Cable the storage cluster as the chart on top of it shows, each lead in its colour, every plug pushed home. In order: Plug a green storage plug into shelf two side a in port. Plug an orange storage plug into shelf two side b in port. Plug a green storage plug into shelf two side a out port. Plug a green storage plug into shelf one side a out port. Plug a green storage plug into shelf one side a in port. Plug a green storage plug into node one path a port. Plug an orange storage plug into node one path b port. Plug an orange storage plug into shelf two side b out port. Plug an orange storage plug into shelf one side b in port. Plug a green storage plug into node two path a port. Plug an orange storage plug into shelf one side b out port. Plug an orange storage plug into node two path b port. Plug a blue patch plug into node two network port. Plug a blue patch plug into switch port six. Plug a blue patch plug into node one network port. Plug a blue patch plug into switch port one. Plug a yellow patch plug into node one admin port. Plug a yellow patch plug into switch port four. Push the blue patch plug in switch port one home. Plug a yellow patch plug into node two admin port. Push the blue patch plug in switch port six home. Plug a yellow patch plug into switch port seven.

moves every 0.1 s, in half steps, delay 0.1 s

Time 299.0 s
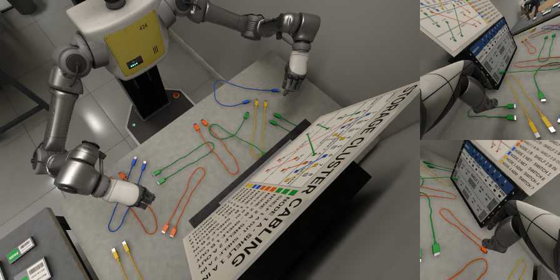C568 R444695278519598490593479469014t515529634i516572636m507547580r489543572e346705311 L573692382492597476511525596014t515471634i516427635m507453580r489456571e550702479

R547526583484570516500e622520486
R545522581488568518500e638498476
R541516569492554516500e593418443
R531512552494540514500e541322411
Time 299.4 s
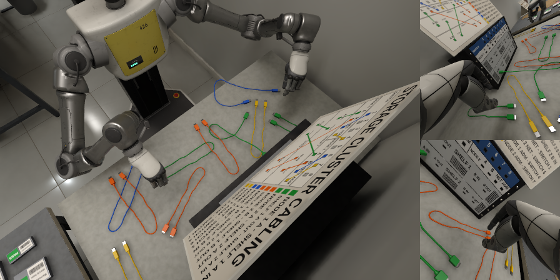C568 R453701294499597475568482429014t515529634i516572636m507547580r489543572e368710309 L573692382492597476511525596014t515471634i516427635m507453580r489456571e550702479

R519512538498536512500e533274416
R512514532500536512500e563272447
R517514536502538514500e596294479 Le500500498
R523512540502544514500e624326510
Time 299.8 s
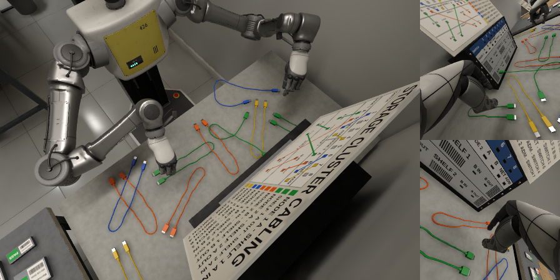C568 R459705305481595474544484411014t515529634i516572636m507547580r489543572e385658293 L573692382492597476511525596014t515471634i516427635m507453580r489456571e550702479

R525512544500548514500e636366532
R531516552502554518500e645402550
R537520563506562520500e649432566
R543522571508568520500e643452578
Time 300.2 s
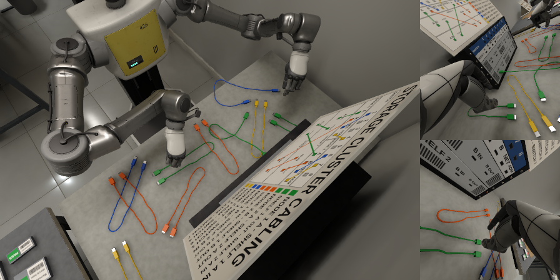C568 R463709314464592483515487402014t515529634i516572636m507547580r489543572e408638299 L573692382492597476511525596014t515471634i516427635m507453580r489456571e550702479

R543524573510570520500e629464584
R541524571512570520500e613474586
R539526571516568518500e599488585
R539528571518568514500e583500579
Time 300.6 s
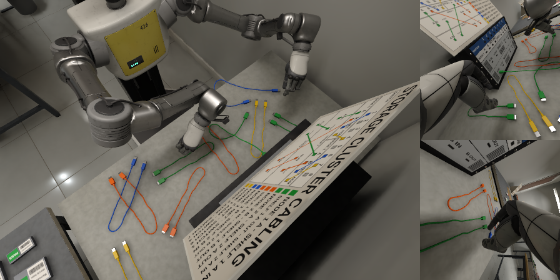C568 R472714330449585511465492407014t515529634i516572636m507547580r489543572e436629317 L574692382492597476511525596014t515471634i516427635m507453580r489456571e550702479

R537526569518568512500e571510573
R533524566520562510500e555520557
R529522562520556506500e534538528
R521518548516544504500
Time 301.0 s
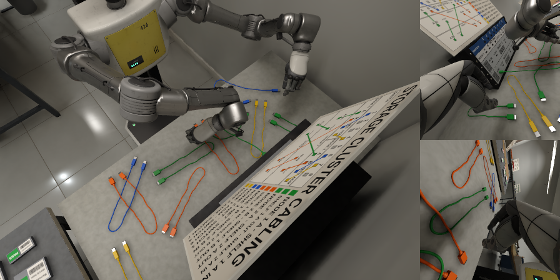C568 R480720347455576546425496434014t515529634i516572636m507547580r489543572e451630332 L574692382492597476511525596014t515471634i516427635m507453580r489456571e550702479

R510514530512532502500
R502506518508518502500
R498500508
hold
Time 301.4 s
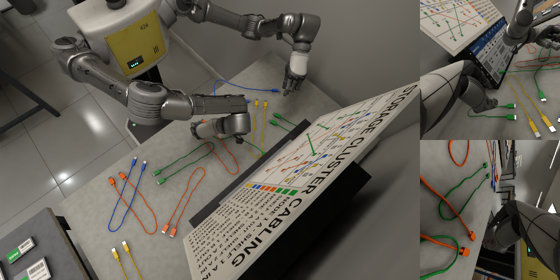C568 R485723355467571562411499454014t515529634i516572636m507547580r489543572e452636332 L573692381492597476511525596014t515471634i516427635m507453580r489456571e550702479

hold
hold
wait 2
R496500498
hold
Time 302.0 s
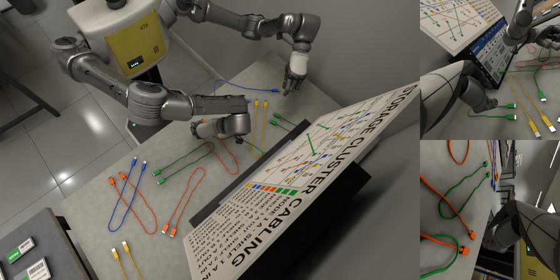C568 R485723355467571563411499454014t515529634i516572636m507547580r489543572e452636332 L574692382492597476511525596014t515471634i516427635m507453580r489456571e550702479

R496498500
hold
hold
R492516508500500498500
R488534516
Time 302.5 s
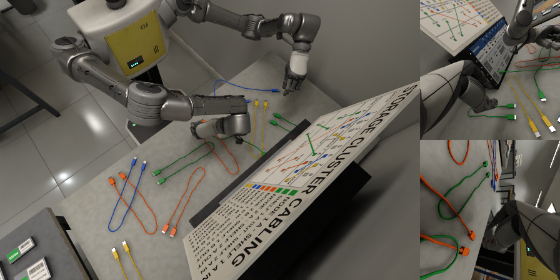C568 R485723355467571563411499454014t515529634i516572636m507547580r489543572e452637332 L574692382492597476511525596014t515471634i516427635m507453580r489456571e550702479

R484548520500498498500
R484552522
R488546516500498498500
R494534506
